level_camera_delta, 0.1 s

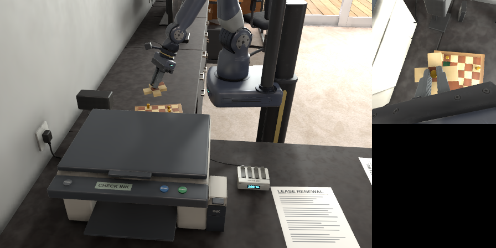R -127 629 1269, -40 89 -22, -49 0 87, 13. Base. Camera 855, 0 54 84, 100 0 0

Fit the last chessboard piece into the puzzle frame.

R503549518498509504487 B500500500
